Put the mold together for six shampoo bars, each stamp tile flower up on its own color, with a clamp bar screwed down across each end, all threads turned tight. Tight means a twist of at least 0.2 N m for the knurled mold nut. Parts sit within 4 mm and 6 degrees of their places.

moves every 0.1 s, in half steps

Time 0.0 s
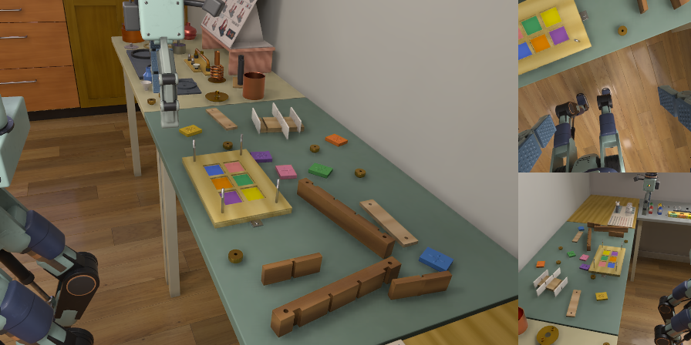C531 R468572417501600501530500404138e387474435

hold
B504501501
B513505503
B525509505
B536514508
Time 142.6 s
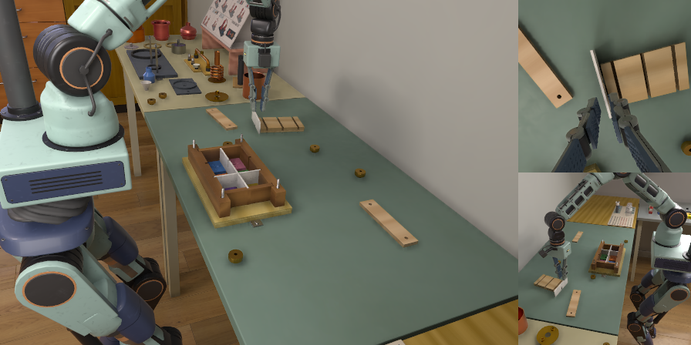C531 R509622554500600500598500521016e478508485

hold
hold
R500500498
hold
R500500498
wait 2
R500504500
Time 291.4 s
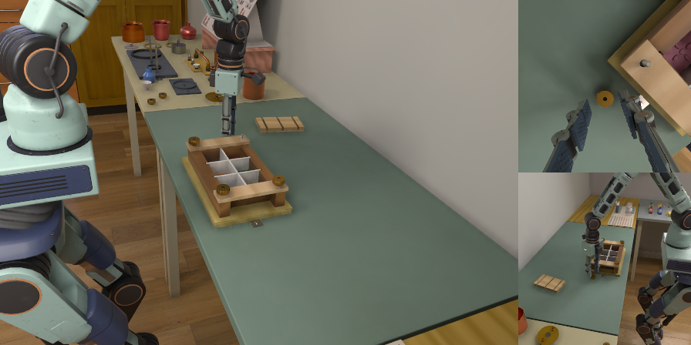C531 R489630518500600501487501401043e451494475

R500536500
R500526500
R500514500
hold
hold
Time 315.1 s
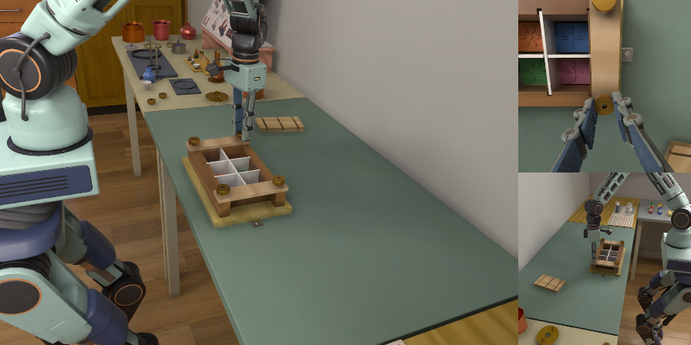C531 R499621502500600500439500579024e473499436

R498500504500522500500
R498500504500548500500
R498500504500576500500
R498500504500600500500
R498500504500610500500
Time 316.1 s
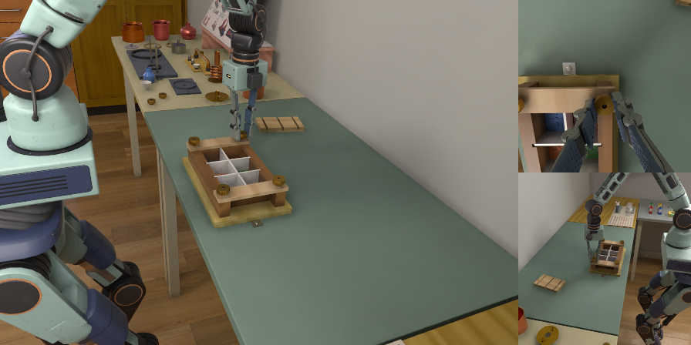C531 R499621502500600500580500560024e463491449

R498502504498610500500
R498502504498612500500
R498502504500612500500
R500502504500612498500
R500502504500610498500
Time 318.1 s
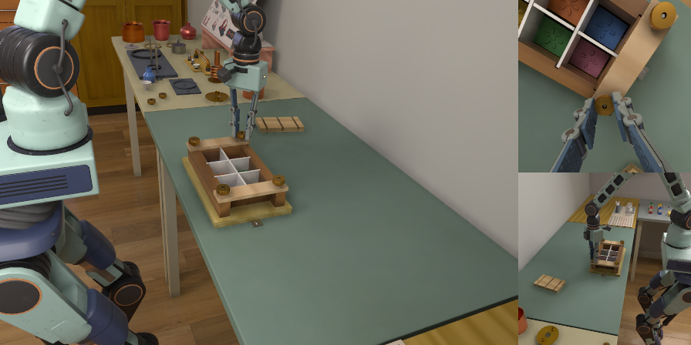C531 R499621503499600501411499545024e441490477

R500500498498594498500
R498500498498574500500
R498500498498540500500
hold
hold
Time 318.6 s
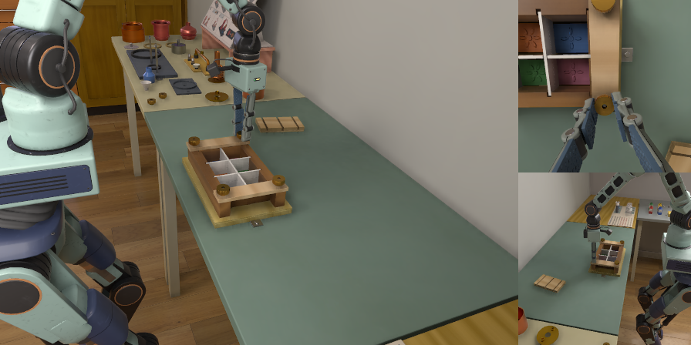C531 R499621503500600501440499580024e438492482

R498500498498500500512
hold
R500500498500498500500
hold
R500500502500494500500
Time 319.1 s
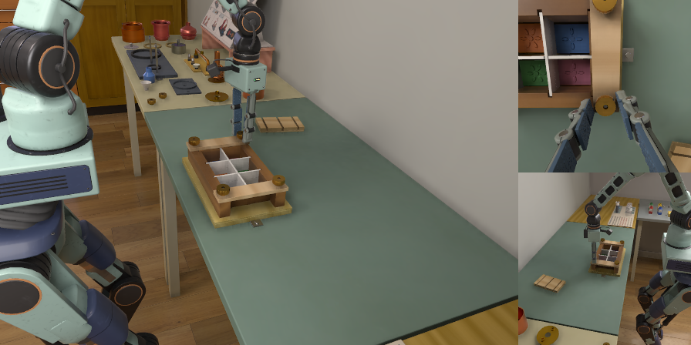C531 R499621503500600501439499579036e438492482

R500500502500476500500
R500500500500452500500
R500500500500424500500
R500500500500402500500
R500500500500392502500
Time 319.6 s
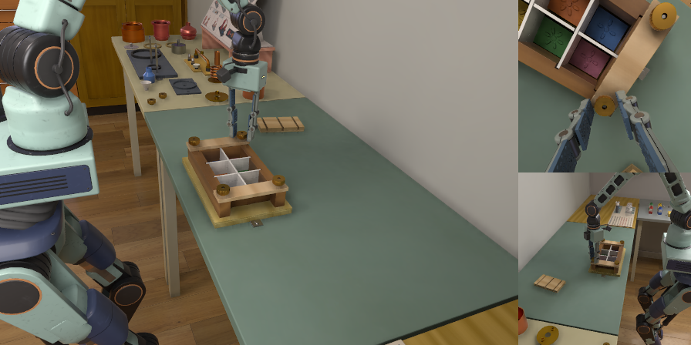C531 R499621503500600500407500536036e441490478

R500500500500392502500
R500500500500390500500
R500500500502392500500
R500500500502392502500
R500500500500392502500
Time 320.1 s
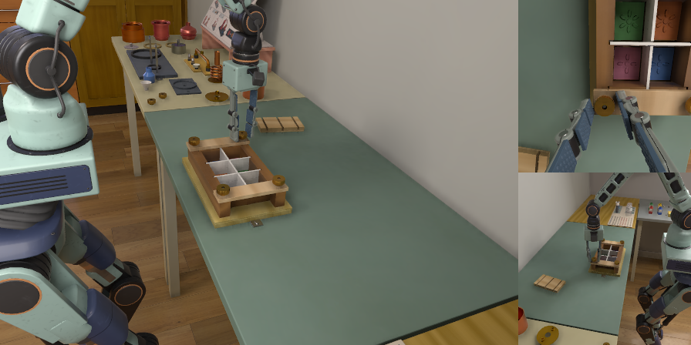C531 R499621503500600500429500430036e446489470

R500500502500390500500
R500500502500392500500
R500500500500390502500
R500500500500390502500
R500500500500390502500
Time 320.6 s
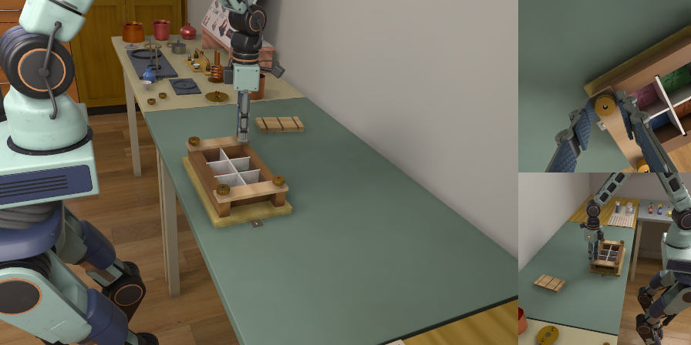C531 R499621503500600499523499403036e451489464

R498500500502388502500
R500500500502390500500
R500500500500390500500
R500500500500392500500
R500500500500390502500
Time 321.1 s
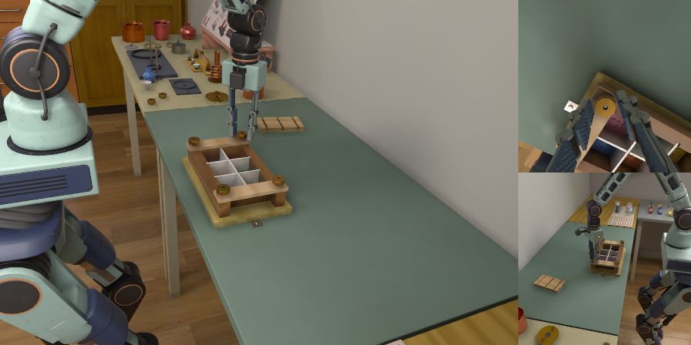C531 R499621503500600500596500471036e457489457

R500500500500392502500e526508467
R500502502500390500500
R500502500502392500500
R498500500502392502500
R500500500500392500500
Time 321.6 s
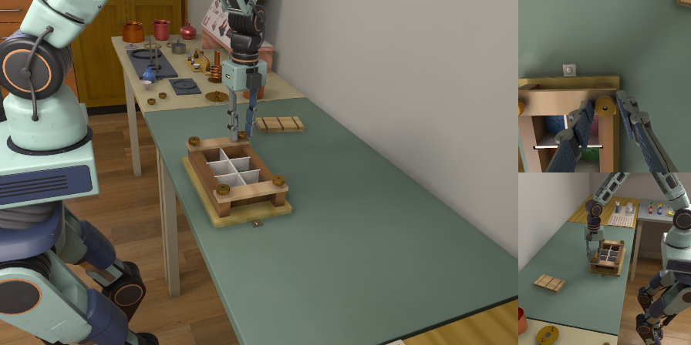C531 R499621503500600500574500568036e463492449

R500500502500388500500
R498500502500390500500
R500500500500392500500
R500500500500392500500
R502500500500394502500
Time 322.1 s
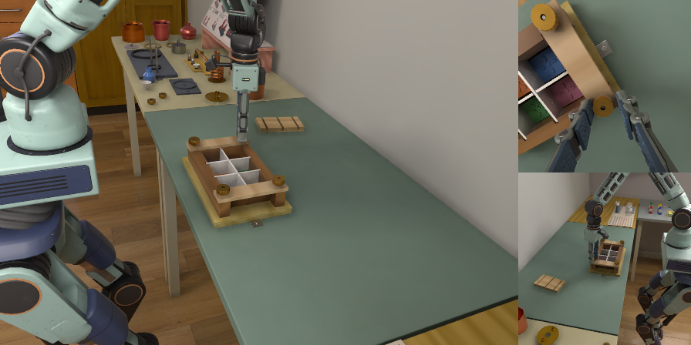C531 R499621503500600500489500599036e470496441

R500500500502408502500
R500500500502428500500
R500500500500458500500
hold
hold
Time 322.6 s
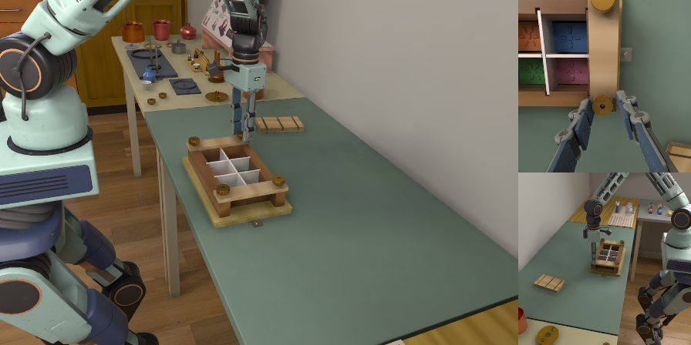C531 R499621503500600500439500579036e474499436

hold
R498500500500500500464
hold
R500500500
hold
R498500504502504500500
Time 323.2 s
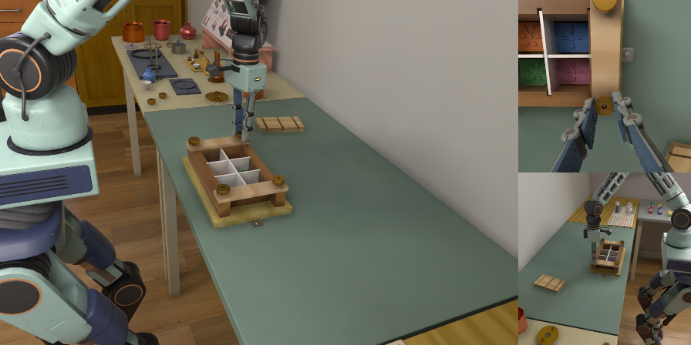C531 R499621502500600500439500579024e474499436

R498500504502524500500
R498500504500548500500
R498500504500576500500
R498500504500600500500
R498500504500608500500
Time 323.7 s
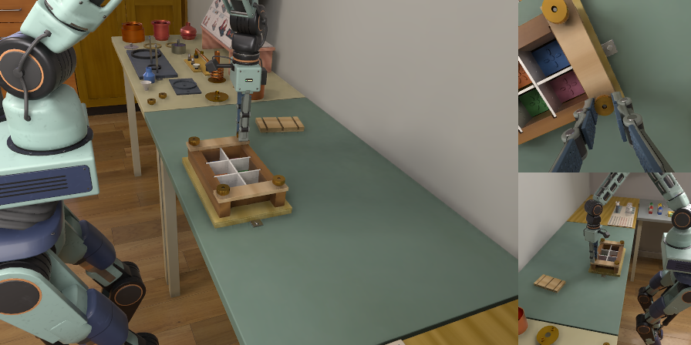C531 R499621502500600500489500599024e470496441

R498500504500610500500
R498500504500612500500
R498500504500614500500
R498500504498612500500
R498500504498610500500
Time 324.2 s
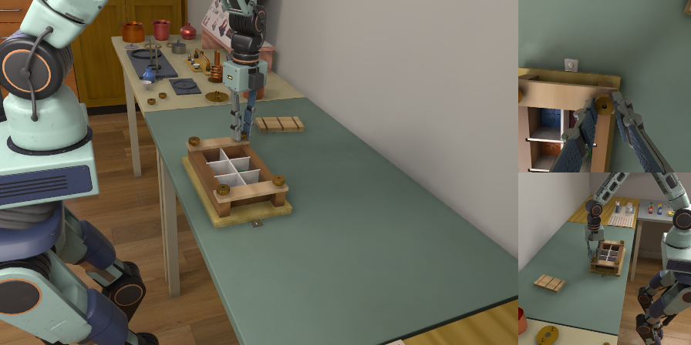C531 R499621502500600500580500560024e463491449

R498500504500612500500
R498500504500614500500
R498500504500610500500
R500500504500610500500
R500500504498612500500
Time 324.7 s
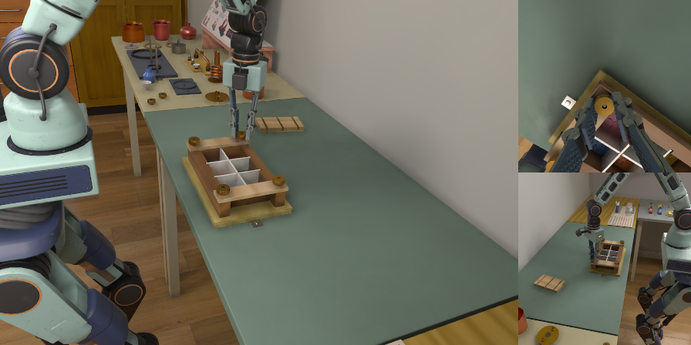C531 R499621502500600500593500463024e457489457

R500500504498614500500
R500500502500612498500e483498522
R500500502500612498500
R500500502498612498500
R500500502498612498500
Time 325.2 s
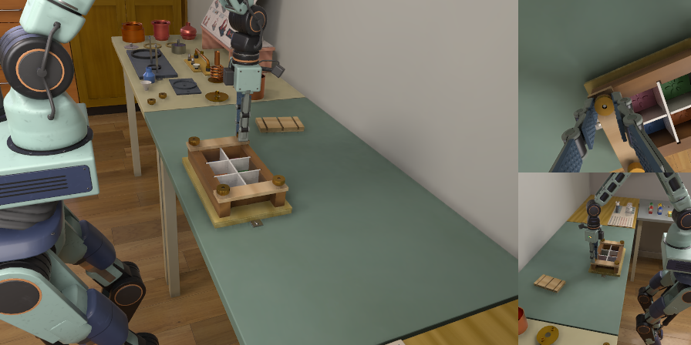C531 R499621503500600500514500401024e452489463

R500500500498610498500
R500500500498610500500
R500500500498610500500
R500500500498610498500
R500500500498608498500
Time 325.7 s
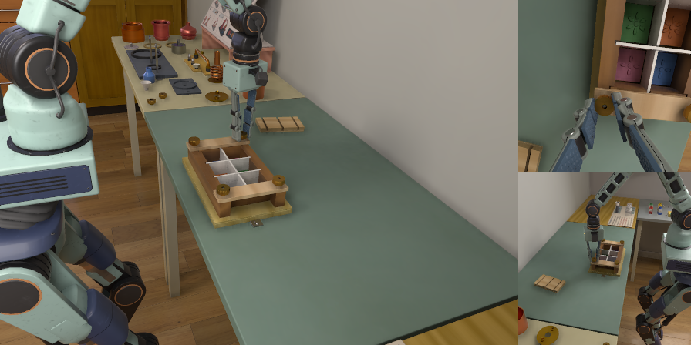C531 R499621503500600500421500438024e447489470

R500500500498610500500
R500500498500612500500
R500500498498608498500
R500500498498604498500
R500500498498594500500
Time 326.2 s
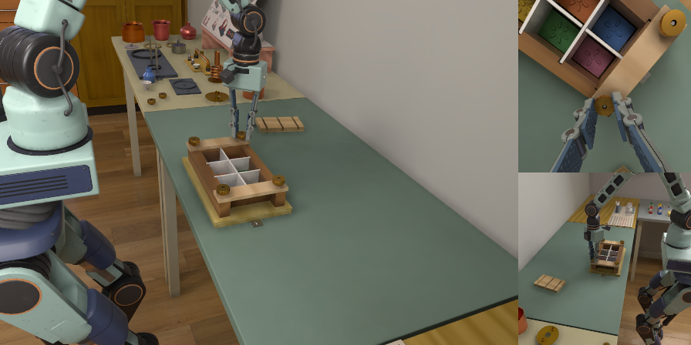C531 R499621503500600500406500535024e441490478

R500500498500560500500
R500500502500528500500
R500500500
hold
hold
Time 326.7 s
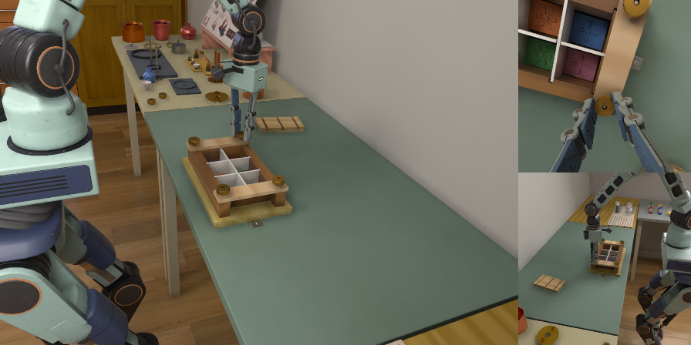C531 R499621503499600500420499560026e440491480

R500500500500502500511
hold
hold
hold
hold
hold
